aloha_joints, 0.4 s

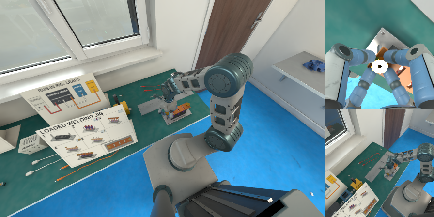R joints 93 -114 17 124 0 39 116, 351 -48 100, 0 0 -100, -8 -100 0, 26, tips 0 -23 156, 22 0 156, 0 23 156, -23 0 156. Torso joints 539. Base. Head -23 57. Camera 4 136 768, 50 -21 -84, -39 -92 0
[1.617, -1.989, 0.301, 2.157, -0.003, 0.684, 2.022, 0.16, 0.000, -0.023, 0.156, 0.022, 0.000, 0.156, 0.000, 0.023, 0.156, -0.023, 0.000, 0.156, 0.539, 0.000, 0.000, 0.000, -0.399, 1.000]

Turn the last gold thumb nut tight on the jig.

[1.556, -1.939, 0.280, 2.193, -0.003, 0.670, 1.066, 0.16, 0.000, -0.023, 0.156, 0.022, 0.000, 0.156, 0.000, 0.022, 0.156, -0.023, 0.000, 0.156, 0.540, 0.000, 0.000, 0.000, -0.398, 0.999]
